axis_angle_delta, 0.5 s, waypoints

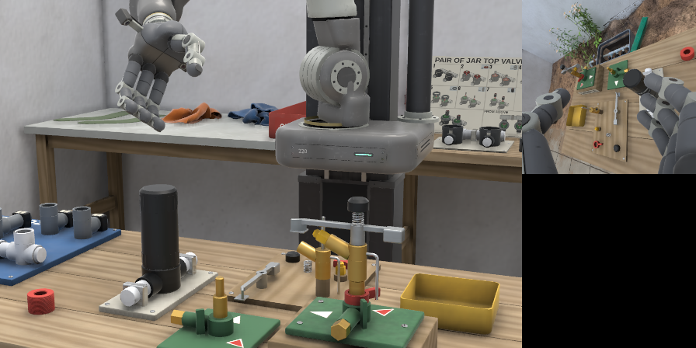R 481 -170 315, 73 45 -51, 1 -76 -65, 100, tips 0 -67 176, 30 56 178, 0 56 178, -30 56 178. Camera 1680 459 456, -91 -35 -21, -36 93 -1

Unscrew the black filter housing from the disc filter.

position: 3.7 1.2 -1.1; rotation: 0.38 0.74 -0.56 33.5; gripper: 8.6; thumb: 0.0 1.1 0.0; index: 0.0 -0.3 0.0; middle: 0.0 -0.3 0.0; ring: 0.0 -0.3 0.0
